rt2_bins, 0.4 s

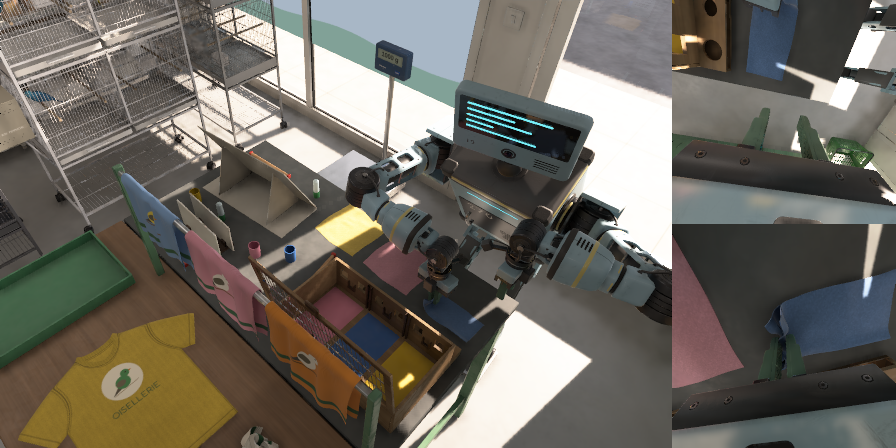R 416 3 30, 0 5 -100, 8 100 5, 8. L 364 175 184, 0 1 -100, -100 3 0, 39. Base. Camera 1252 377 1242, -51 -48 -72, -69 73 0

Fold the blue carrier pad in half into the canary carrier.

0 131 135 174 122 129 114 243 128 128 128 128 128 128 164 128 128 128
